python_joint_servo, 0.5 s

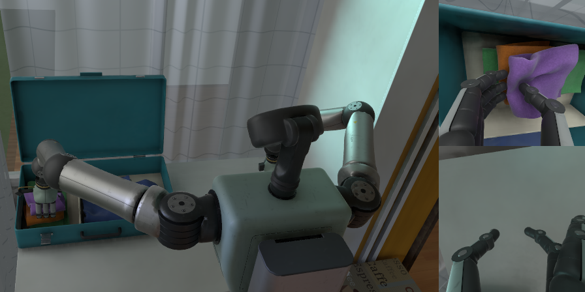R joints 105 31 -127 96 -67 1 -28, 564 -258 145, 8 -18 -98, -100 -1 -8, 43, tips 0 -31 145, 23 100 131, 0 30 147, -23 101 130. L joints 90 53 -125 55 -52 14 -80, 605 584 78, 16 6 -99, 99 1 16, 20, tips 0 21 145, 23 -16 147, 0 -16 146, -23 -16 147. Torso joints 785. Base. Camera -670 447 1320, 76 -28 -59, -26 -96 13
right.servo_j([1.835, 0.548, -2.211, 1.678, -1.173, 0.011, -0.484])
right.gripper.move(0.043)
right.move_thumb(0.000, -0.031, 0.145)
right.move_index(0.023, 0.100, 0.131)
right.move_middle(0.000, 0.030, 0.147)
right.move_ring(-0.023, 0.101, 0.130)
left.servo_j([1.575, 0.928, -2.181, 0.956, -0.899, 0.252, -1.394])
left.gripper.move(0.020)
left.move_thumb(0.000, 0.021, 0.145)
left.move_index(0.023, -0.016, 0.147)
left.move_middle(0.000, -0.016, 0.146)
left.move_ring(-0.023, -0.016, 0.147)
torso.move(0.785)
base.move(0.000, 0.000, 0.000)

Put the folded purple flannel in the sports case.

right.gripper.move(0.044)
right.move_thumb(0.000, -0.032, 0.145)
right.move_index(0.023, 0.103, 0.129)
right.move_ring(-0.023, 0.102, 0.130)
left.servo_j([1.578, 0.886, -2.201, 0.901, -0.952, 0.296, -1.408])
left.gripper.move(0.034)
left.move_thumb(0.000, 0.029, 0.145)
left.move_index(0.023, -0.024, 0.147)
left.move_middle(0.000, -0.022, 0.147)
left.move_ring(-0.023, -0.023, 0.147)
